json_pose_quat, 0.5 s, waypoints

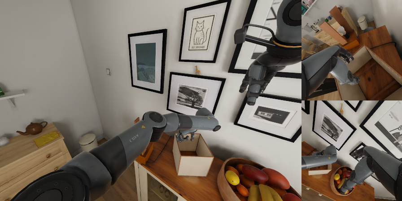R 548 -23 630, 0 0 -100, 100 0 0, 96, tips 17 -13 122, 29 106 123, 6 107 125, -18 107 121. L 680 162 222, 7 -15 -99, 45 -88 17, 57, tips 17 -10 124, 27 -84 125, 6 -84 125, -13 -40 67. Camera 125 54 745, 74 53 -41, 59 -81 0
{"right": {"position": [0.548, -0.023, 0.630], "rotation": [0.000, -0.707, -0.707, 0.000], "gripper": 0.096, "thumb": [0.017, -0.013, 0.122], "index": [0.029, 0.106, 0.123], "middle": [0.006, 0.107, 0.125], "ring": [-0.018, 0.107, 0.121]}, "left": {"position": [0.680, 0.162, 0.222], "rotation": [0.084, 0.968, 0.234, 0.018], "gripper": 0.057, "thumb": [0.017, -0.010, 0.124], "index": [0.027, -0.084, 0.125], "middle": [0.006, -0.084, 0.125], "ring": [-0.013, -0.040, 0.067]}}

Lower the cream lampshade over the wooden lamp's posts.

{"right": {"position": [0.549, -0.022, 0.630]}, "left": {"position": [0.699, 0.166, 0.226], "rotation": [0.086, 0.993, 0.083, 0.005], "gripper": 0.058, "thumb": [0.017, -0.009, 0.124], "ring": [-0.013, -0.040, 0.066]}}
